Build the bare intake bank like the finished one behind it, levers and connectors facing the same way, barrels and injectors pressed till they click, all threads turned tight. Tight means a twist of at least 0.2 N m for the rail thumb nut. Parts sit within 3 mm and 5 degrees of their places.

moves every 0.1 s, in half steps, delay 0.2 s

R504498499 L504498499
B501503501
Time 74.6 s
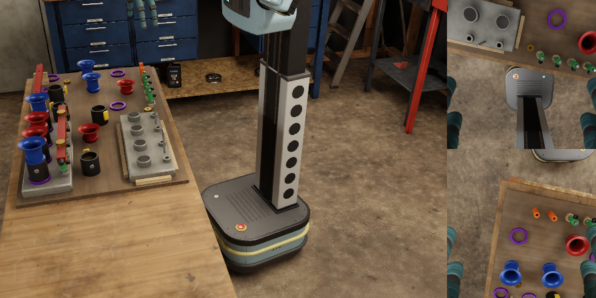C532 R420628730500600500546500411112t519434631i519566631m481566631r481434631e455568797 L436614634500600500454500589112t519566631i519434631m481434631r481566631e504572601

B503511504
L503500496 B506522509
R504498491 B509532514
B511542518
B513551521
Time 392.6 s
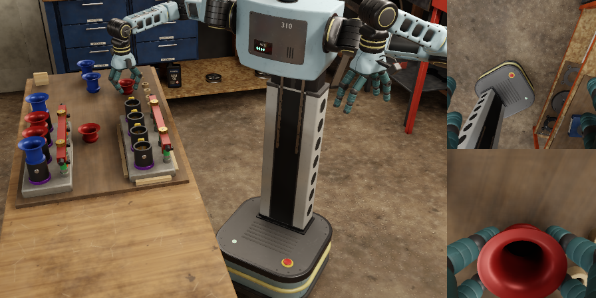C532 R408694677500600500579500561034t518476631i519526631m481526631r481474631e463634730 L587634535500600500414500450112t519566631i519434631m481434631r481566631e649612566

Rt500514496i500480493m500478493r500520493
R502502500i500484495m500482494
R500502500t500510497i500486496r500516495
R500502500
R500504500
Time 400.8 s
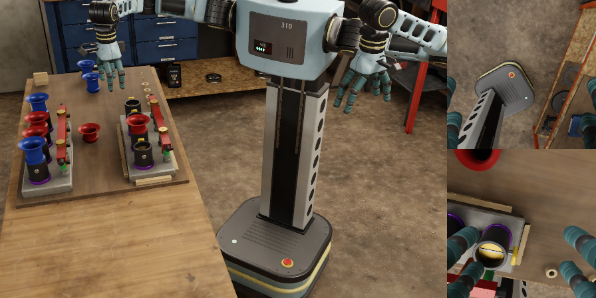C532 R405663627500600499449501586073t519455631i519545631m481545631r481455631e432619696 L587634535500600500414500450112t519566631i519434631m481434631r481566631e649612566

R426532640502482500500e541532568
R426532640502482500500e537530557
R426534638502482500500e533526546
R426536638502482502500e531522539
R429536634502482502500e524516530
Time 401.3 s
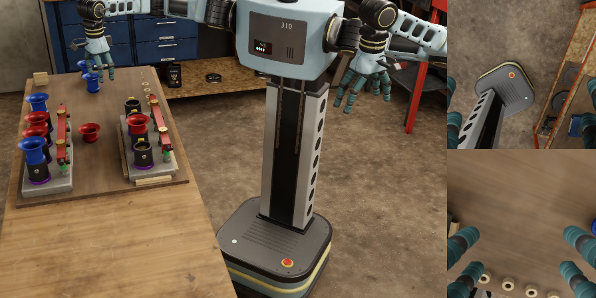C532 R389669655501600499438502578073t519455631i519545631m481545631r481455631e440625710 L587634535500600500414500450112t519566631i519434631m481434631r481566631e649612566

R435532623502484502500
R445528605502486502500
R461520578502490502500
R474514554504492503500
R486506530
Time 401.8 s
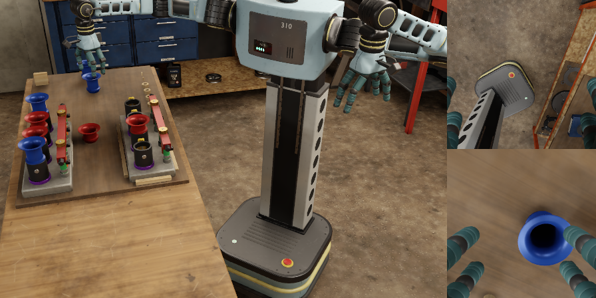C532 R377676677501600499430501572073t519455631i519545631m481545631r481455631e444627715 L587634535500600500414500450112t519566631i519434631m481434631r481566631e649612566

hold
hold
R502498502500500500500
hold
hold
hold
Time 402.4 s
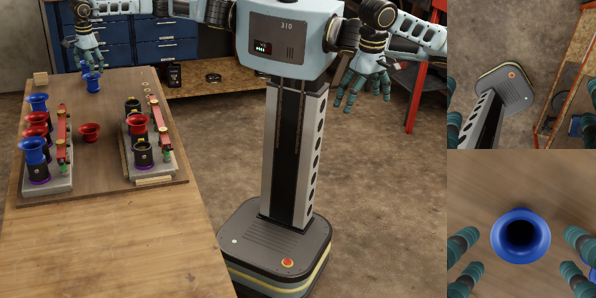C532 R376676680500600500429500571073t519455631i519545631m481545631r481455631e444627715 L587634535500600500414500450112t519566631i519434631m481434631r481566631e649612566

hold
hold
R504498499
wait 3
R502520500
R504542501
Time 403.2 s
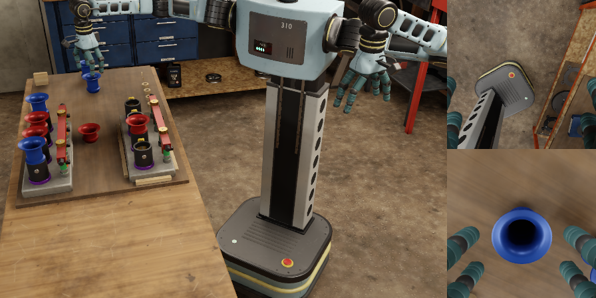C532 R376676680500600500429500571073t519455631i519545631m481545631r481455631e444627715 L587634535500600500414500450112t519566631i519434631m481434631r481566631e649612566

R504564503
R504570503t500507500i500493500m500493500r500507500e502510500
R502560502t500513500i500487500m500487500r500513500
R502542500
R502522500t500512500i500488500m500488500r500512500
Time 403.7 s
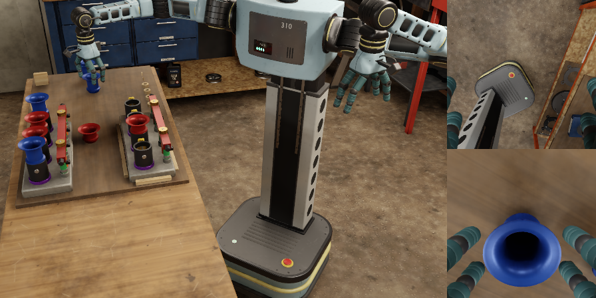C532 R376689680501600500429500571058t519464631i519538631m481538631r481463631e444628715 L587634535500600500414500450112t519566631i519434631m481434631r481566631e649612566

Rt500512500i500488500m500488500r500512500
R502504500t500512500i500488500m500488500r500512500
Rt500504500i500495500m500495500r500505500
R502502500t500503499i500494499m500494499r500506499
Rt500506498i500489497m500489497r500511497
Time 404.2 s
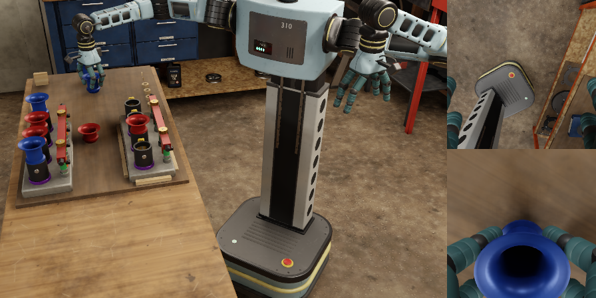C532 R376691680500600500429500571031t519478631i519524631m481524631r481476631e444628715 L587634535500600500414500450112t519566631i519434631m481434631r481566631e649612566

R502502502t500511496i500482494m500483494r500518494
Rm500485495
R502502500t500510497i500485495m500485495r500516495
hold
R504502501r500514495
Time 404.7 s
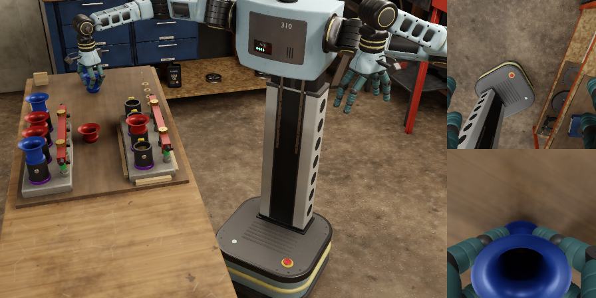C532 R376692680500600500429500571018t519483629i519517629m481517629r481483629e444628715 L587634535500600500414500450112t519566631i519434631m481434631r481566631e649612566

hold
R502504502
R502504502
hold
R502506502
R502504502
R502502500
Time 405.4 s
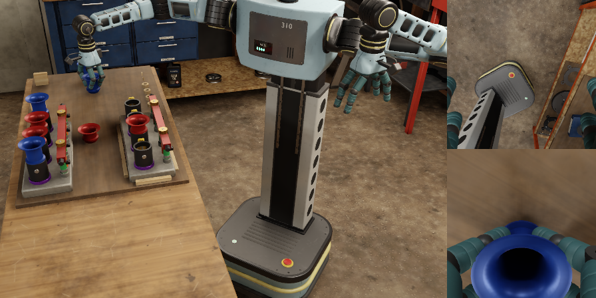C532 R376692680500600500429500571018t519483629i519517629m481517629r481484629e444628715 L587634535500600500414500450112t519566631i519434631m481434631r481566631e649612566

R508498489500498500500
R518490471500494500500
R533476440498486500500
R547462412500480500500
R560452390500474500500
R564448379500472500500e481494475
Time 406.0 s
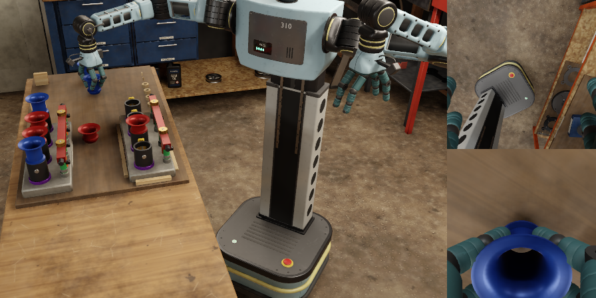C532 R380689671500600500425500566018t519483629i519517629m481517629r481484629e443628714 L587634535500600500414500450112t519566631i519434631m481434631r481566631e649612566

R568448373498470500500
R568448371498470500500
R570448370498470498500
R570448370498470498500
R570450370498470498500
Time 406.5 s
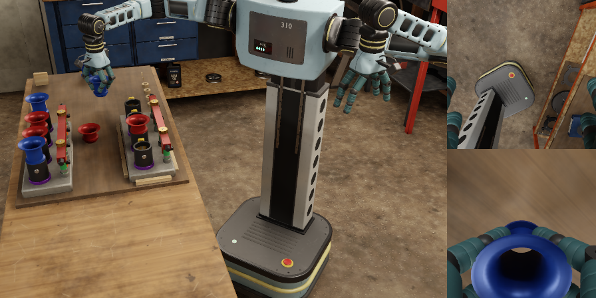C532 R394679645499600500413499549018t519483629i519517629m481517629r481484629e438625708 L587634535500600500414500450112t519566631i519434631m481434631r481566631e649612566

R570452370498470500500
R570454370500470500500
R569454367498470500500
R569456367498470500500e475454395
R569456367498470500500
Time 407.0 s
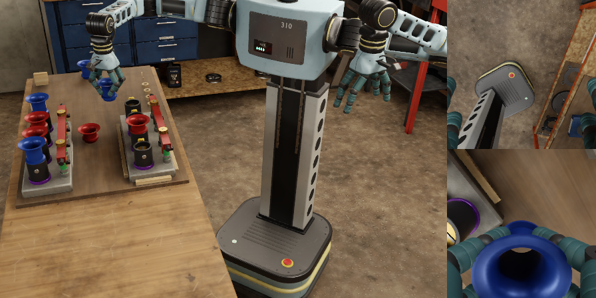C532 R409668614500600501404500526018t519483629i519517629m481517629r481484629e430618690 L587634535500600500414500450112t519566631i519434631m481434631r481566631e649612566

R571456368498470500500
R571458368498470500500
R571462368498468500500
R571466368498468500500
R571470366498468500500
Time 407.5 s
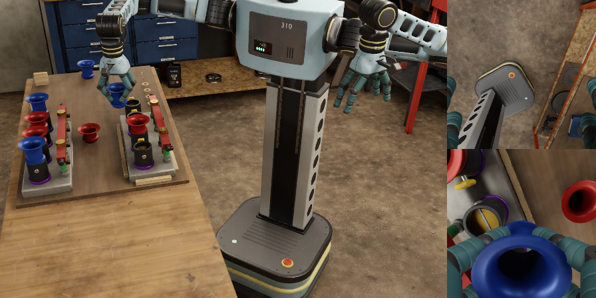C532 R424660586500600501400500504018t519483629i519517629m481517629r481484629e428609665 L587634535500600500414500450112t519566631i519434631m481434631r481566631e649612566

R571476366498470500500
R571484366498470500500e559482365
R568494369498470500500e571490368
R561510386498474502500e569506384
R548526408498478502500e562520407
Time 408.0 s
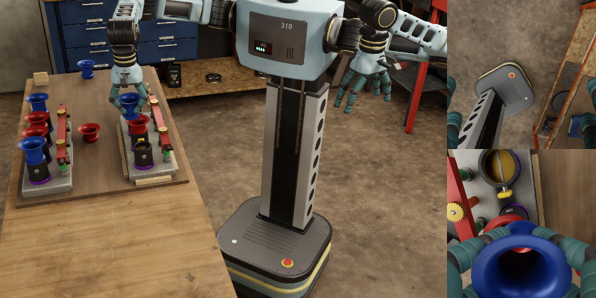C532 R438657558500600501402501482018t519483629i519517629m481517629r481484629e438605637 L588634535500600500414500450112t519566631i519434631m481434631r481566631e649612566

R530534443
R514534470496492499500
R504522491m500485494
hold
hold
